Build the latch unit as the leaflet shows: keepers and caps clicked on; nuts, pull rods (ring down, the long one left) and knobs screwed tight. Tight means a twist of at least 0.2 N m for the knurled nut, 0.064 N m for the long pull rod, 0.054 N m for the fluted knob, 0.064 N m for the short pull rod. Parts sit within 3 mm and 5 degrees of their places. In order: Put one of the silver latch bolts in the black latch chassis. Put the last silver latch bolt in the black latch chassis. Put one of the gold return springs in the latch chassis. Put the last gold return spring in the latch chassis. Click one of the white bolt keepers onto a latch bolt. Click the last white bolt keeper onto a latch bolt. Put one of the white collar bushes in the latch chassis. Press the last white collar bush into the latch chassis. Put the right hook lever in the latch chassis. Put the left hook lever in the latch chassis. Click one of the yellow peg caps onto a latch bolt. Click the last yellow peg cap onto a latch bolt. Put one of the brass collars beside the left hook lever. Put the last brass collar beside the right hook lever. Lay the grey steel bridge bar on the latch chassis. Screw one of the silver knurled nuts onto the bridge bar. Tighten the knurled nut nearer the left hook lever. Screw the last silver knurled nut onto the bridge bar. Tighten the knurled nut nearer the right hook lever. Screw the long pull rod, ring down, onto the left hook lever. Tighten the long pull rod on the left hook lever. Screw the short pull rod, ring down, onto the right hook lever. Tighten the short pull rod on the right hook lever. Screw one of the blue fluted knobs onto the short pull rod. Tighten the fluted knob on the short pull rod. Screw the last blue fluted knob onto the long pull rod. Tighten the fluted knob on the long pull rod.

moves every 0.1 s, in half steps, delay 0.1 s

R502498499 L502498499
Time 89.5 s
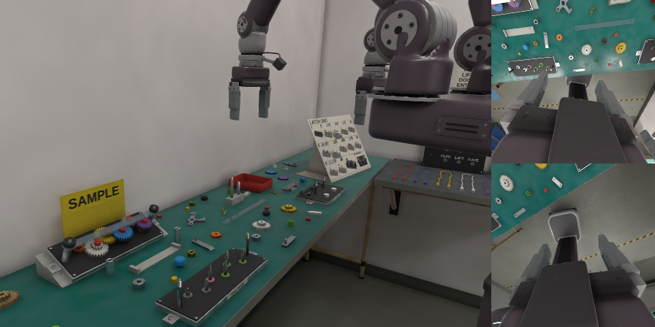C514 R590529515500600500574500567094e614409495 L502526490501600500575500567094e534420452

R502502499 L502502499
R502514499e498516501 L502514499e500516500
R502528499e502532499 L502528499e500532500
R501540497e500542500 L501540497e500542500
R501550497e492548505 L501548497e497546502
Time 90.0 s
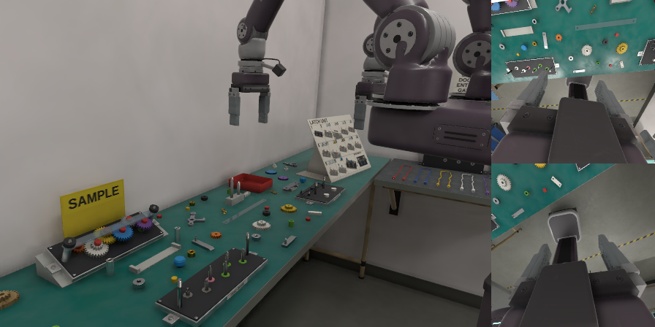C514 R590534515500600500574500567094e614413495 L502531490501600499575500567094e534424452

R502550499e494548506 L502550499e498546504
R502542499e498544501 L502542499e499544503
R502540499e500542500 L502540499e500542500
R503540498e500542500 L503538498e500542500
R502540499e500542500 L502540499e500542500
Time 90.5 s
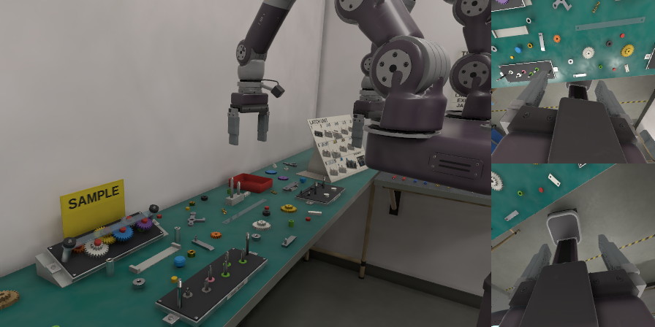C514 R591547515500600500574500567094e613425496 L502544490501600499575500567094e534436453

R502538499e500540500 L502540499e500542500
R502540499e500540500 L501540497e500542500
R501540497e500542500 L502538499e500540500
R501532497e502538496 L502532499e502538499
R502520499e509526492 L502520499e504530495
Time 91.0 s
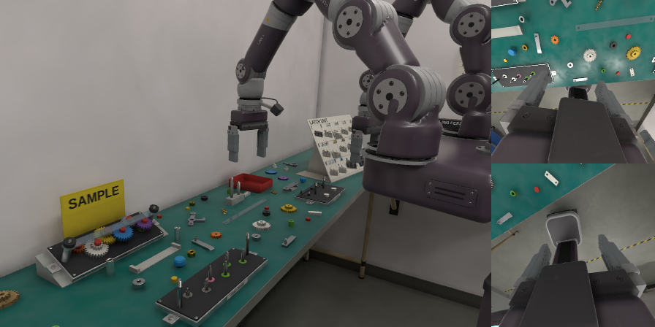C514 R590558515500600500574500567094e613436496 L502555490501600499575500567094e534447453

hold
hold
hold
hold
hold
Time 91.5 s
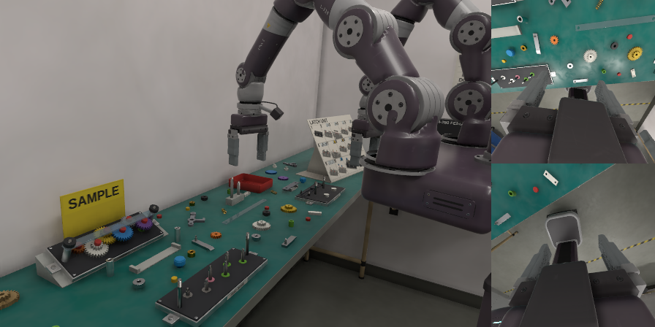C514 R591560515500600500574500567094e614440495 L502556490501600500575500567094e534451452

L479510475500502500460
L454520451500504500460
L432530432500504500460
L419536419500504500475
L416538414501504502500
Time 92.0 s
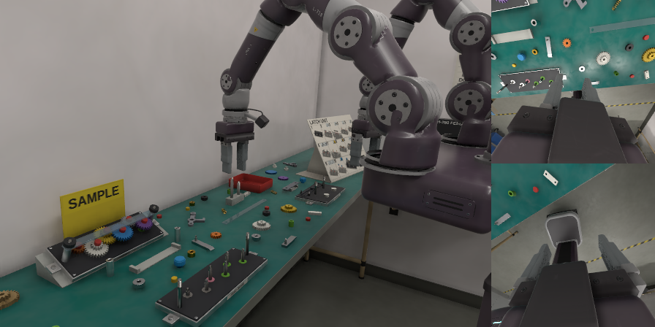C514 R591560515500600500574500567094e614440495 L493561481501600500576499565039e528453449

L416538414499506503500
L416538414498506501500
L416538414498506501500
L414538415499506503500
L414538415499506503500
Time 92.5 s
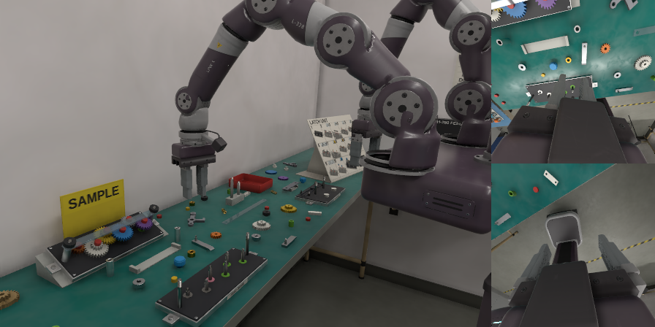C514 R590560515500600500574500567094e614440495 L468572457502600500580498561029e511463438

L416538414499506503500
L416538414
L423538421498504504500
L434540431498506504500
L455534453
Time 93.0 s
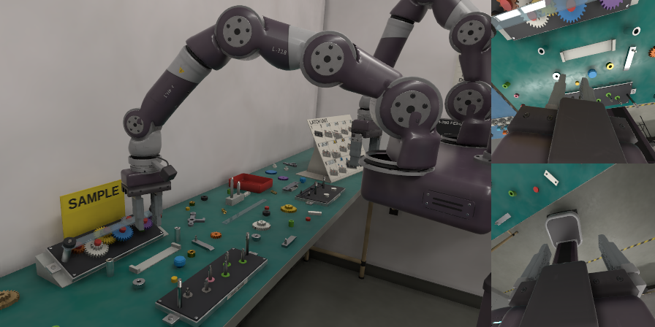C514 R590560515500600500574500567094e614440495 L445583435502600500582499557029e497479426

L474526474
L491514489
hold
hold
hold
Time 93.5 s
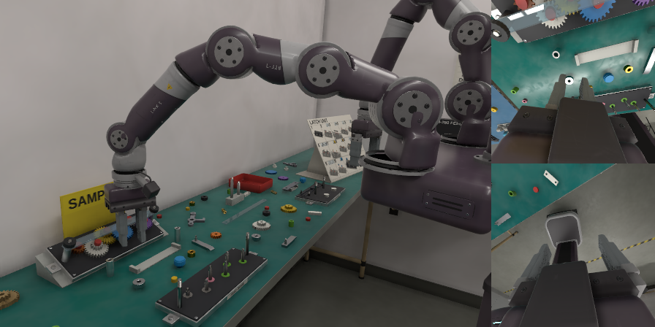C514 R590560515500600500574500567094e614440495 L440589430501600500583499556029e493488422

hold
hold
hold
L503494501
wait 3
B501498501
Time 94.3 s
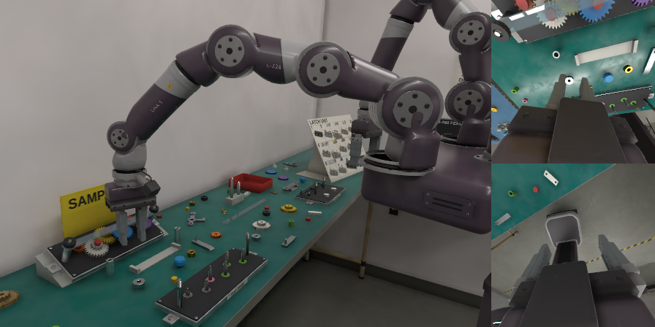C514 R590560515500600500574500567094e614440495 L440588430501600500583500556029e493487422

B504492504
B509483508
B514474512
B518466516
B522459519
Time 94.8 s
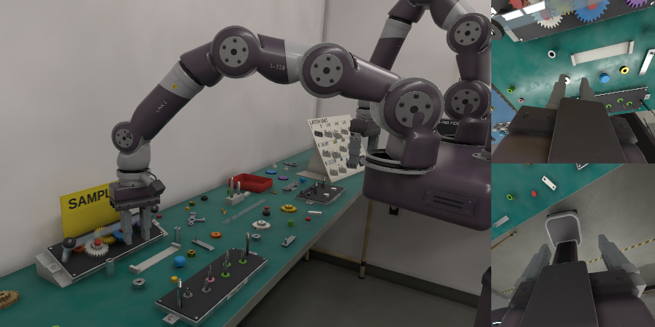C514 R591559521500600501573500569094e615440502 L443588433501600500582499558029e496487426

B526453522
B529448525
B531444527
B533442528
B534440529
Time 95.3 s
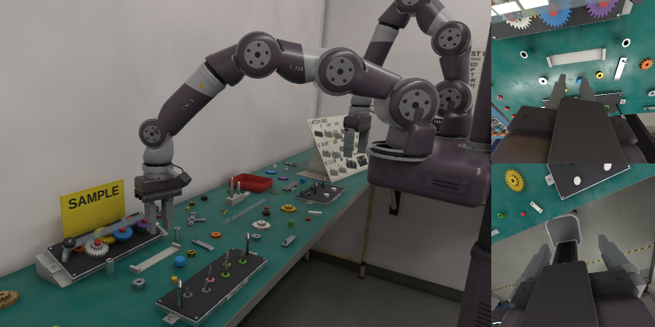C514 R592560544500600500567500574094e618440530 L451588445501600500577500564029e506487444

B533440528
B532442528
B530445526
B528449524
B525455522
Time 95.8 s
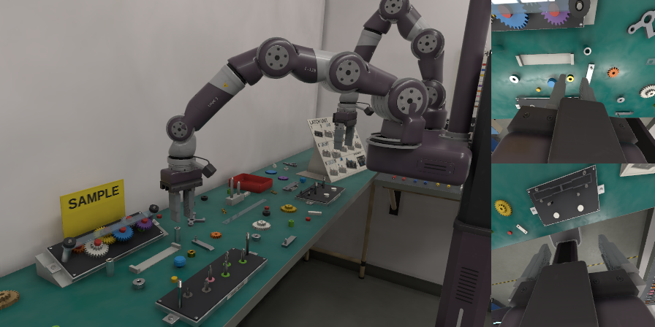C514 R591560579500600500558500581094e618440565 L462588464501600500569500572029e516488467

B521461519
B517468515
B513477511
B508485507
hold
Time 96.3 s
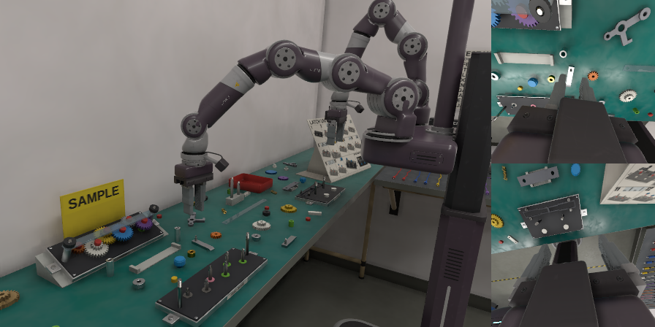C514 R589560599500600500553500585094e617440586 L468588476501600499564500577029e521487482

hold
hold
hold
hold
hold
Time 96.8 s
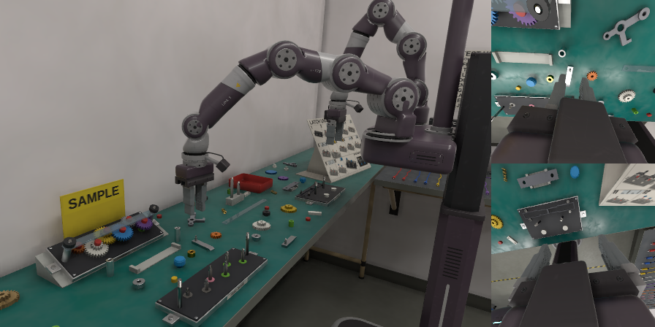C514 R588560599500600500552500585094e617440587 L468588476501600500564500577029e521487483

hold
hold
hold
hold
L501520497
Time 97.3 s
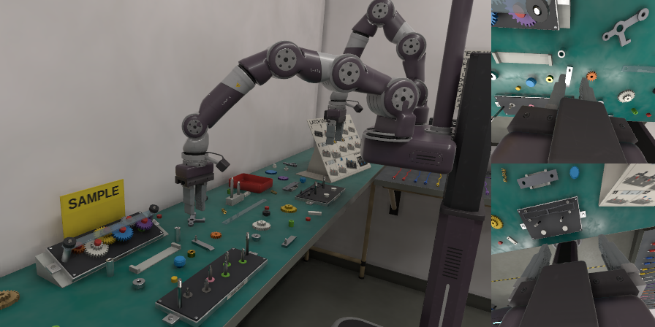C514 R588560600500600500552500585094e617440587 L468588476501600500564500577029e521487483

L498542494
L498546494
L500536496
L502518499
L503502501
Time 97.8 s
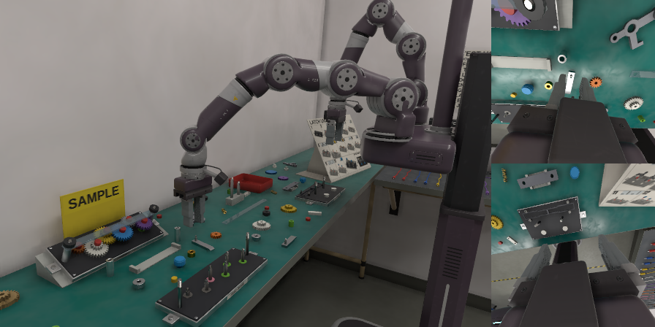C514 R588560600500600500552500585094e617440587 L467597475501600500564499577029e520496482

hold
hold
L509506492
L518514484
L522520483
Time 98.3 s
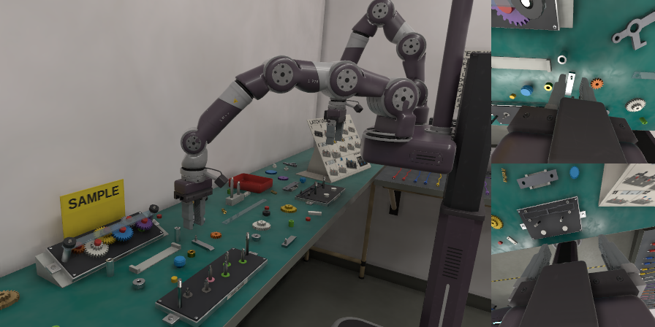C514 R588560600500600500552500585094e617440587 L468599474501600500564500577029e520496482

L519522485
L512528490
L505530497500500500500
L503524501
L501518502
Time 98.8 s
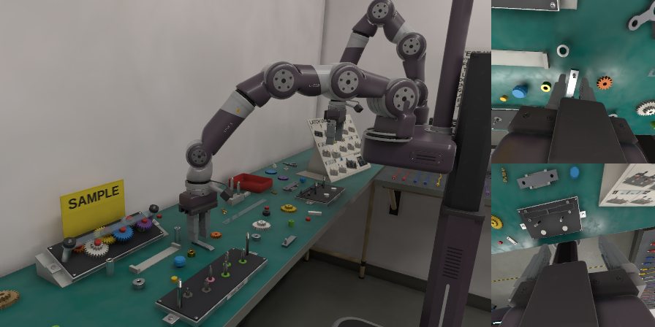C514 R588560600500600500552500585094e617440588 L471606471501600500564499577029e520501479

L501512502500500500500
L503510501
L503506501
L503502501
hold
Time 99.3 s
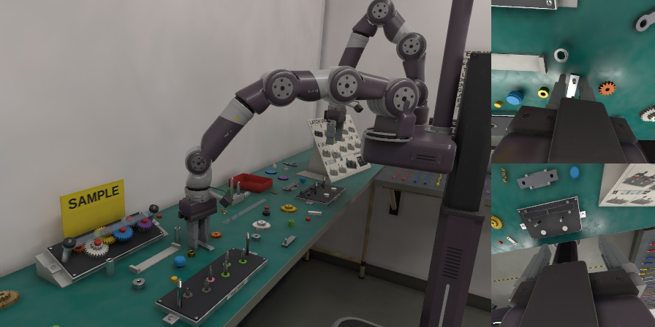C514 R588560600500600500552500585094e617440587 L471610471501600500564499577029e519504479

hold
L503496501
L503492501
hold
L503494501
hold
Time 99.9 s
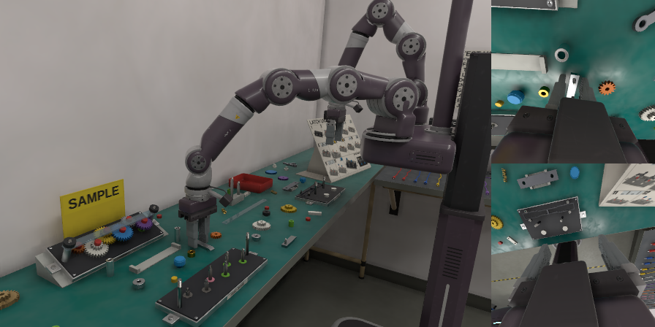C514 R588560600500600500552500585094e617440587 L471609471501600500564499577029e519503479

hold
L503496501500500500494
hold
hold
L503498501500500500494
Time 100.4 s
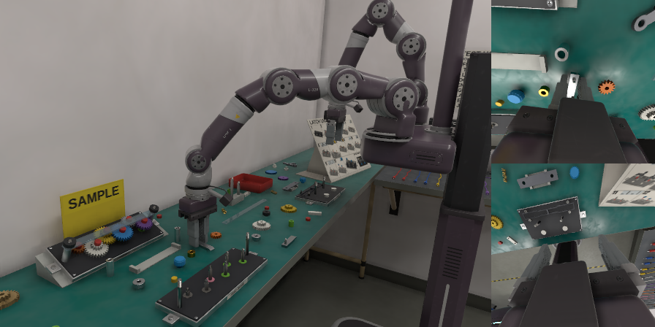C514 R588560600500600500552500585094e617440587 L471609471501600500564499577023e519503479

hold
L501498502500500500494
hold
hold
hold
